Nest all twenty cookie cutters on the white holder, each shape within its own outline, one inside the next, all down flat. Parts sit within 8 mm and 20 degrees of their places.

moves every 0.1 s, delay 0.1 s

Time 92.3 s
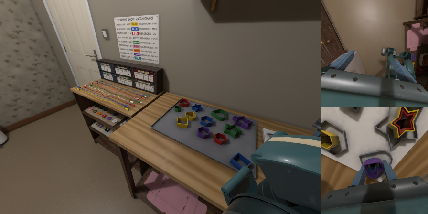C533 R673611334500600499478501598045e621547282 L367546237499600500585501553110e387511167 E468533

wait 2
R500500500
hold
R500500500500500500510
R500500500500500500509
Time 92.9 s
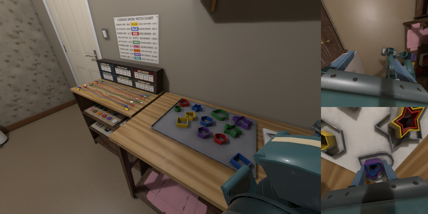C533 R673612334500600499478501598046e620547283 L367546237499600500585501553110e387511167 E468533

hold
hold
hold
hold
R500490500
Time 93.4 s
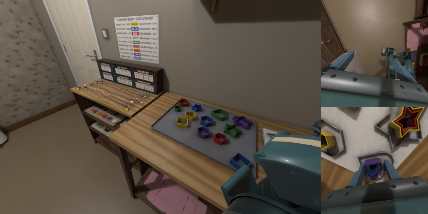C533 R673612334500600499478501598054e620547283 L367546237499600500585501553110e387511167 E468533

R497480502500501501500
R483479509500502501500e503496493
R468483518500504502500
R459487524499506503500
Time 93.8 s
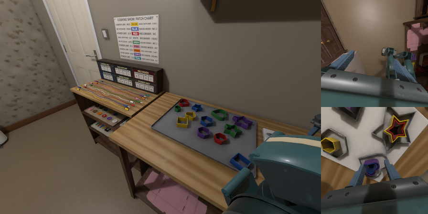C533 R666603339498600499481501598054e621545280 L367546237499600500585501553110e387511167 E468533

R455491526499507503497
R452494528500508504500
R452496527500508505500e498502510
R452497527499508504500e497502512
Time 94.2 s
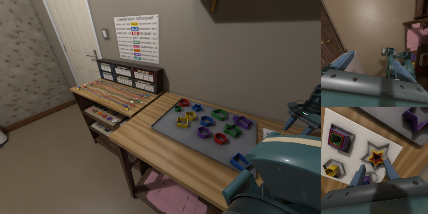C533 R643600352492600499494501600051e621544282 L367546237499600500585501553110e387511167 E468533

R453498528500508504500e496502514
R453498528500508504500e495501516
R453498528500508504500e494500518
R453499528500508504500e492501519
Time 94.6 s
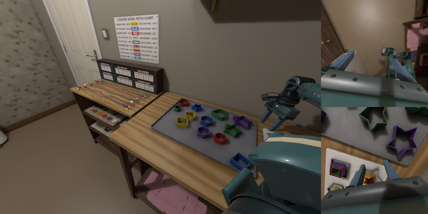C533 R625599363488599499505501600051e619544289 L367546237499600500585501553110e387511167 E468533

R453500528501508504500
R452500528501508504500
R453500527500509504500
R453500528500508504500
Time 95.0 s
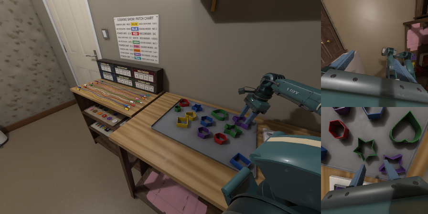C533 R602599376482598502519501598051e615544299 L367546237499600500585501553110e387511167 E468533

R453500528501508504500
R453501528502508504500
R454502528502508503500
R454502528501508503500
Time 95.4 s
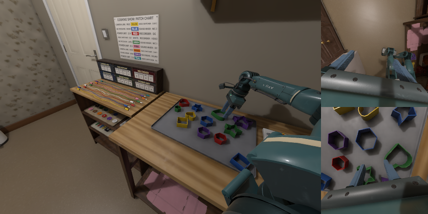C533 R584600387478597506529501596051e608543310 L367546237499600500585501553110e387511167 E468533

R453501528501508503500
R453502528502508504500
R453503528502508504500
R454503528502508503500e471498525 Le500500500
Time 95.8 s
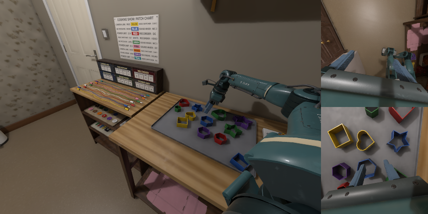C533 R563601400474596511541501591051e597544321 L367546237499600500585501553110e387511167 E468533

R454503529502508503500
R454503529502509503500
R454505527502509503500
R458506525503508503500
